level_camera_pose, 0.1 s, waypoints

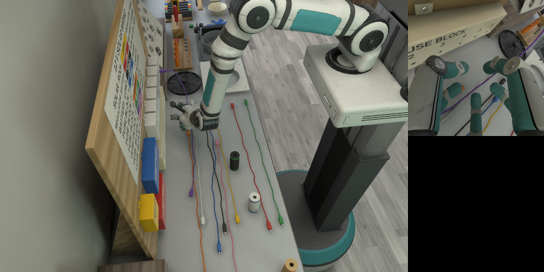R -134 907 892, -42 58 69, 91 25 34, 46, tips 0 -31 147, 30 -10 146, 18 25 146, -18 25 147, -30 -10 146. Base. Camera 1059, -4 76 65, 100 5 0
R467727473458558569591525534046t500500500i500500500m500500500r500500500l500500500 B500500500

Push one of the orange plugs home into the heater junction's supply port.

R466734470469560574595525519047m501500500
